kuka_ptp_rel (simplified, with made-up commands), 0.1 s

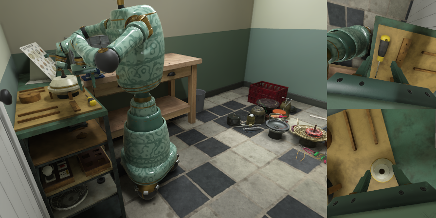R joints 86 67 -97 117 79 -75 -101, 487 -316 885, 37 0 -93, 1 -100 0, 61. L joints 74 42 -76 130 118 -124 40, 360 149 923, 0 0 -100, 100 5 0, 54. Torso joints 310. Base. Camera 487 1223 1237, -42 -80 -42, -87 49 -5

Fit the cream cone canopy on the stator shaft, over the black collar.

R: PTP_REL {A1 -0.30, A2 -0.35, A3 -0.08, A4 -0.46, A5 -0.23, A6 0.35, A7 -0.30}
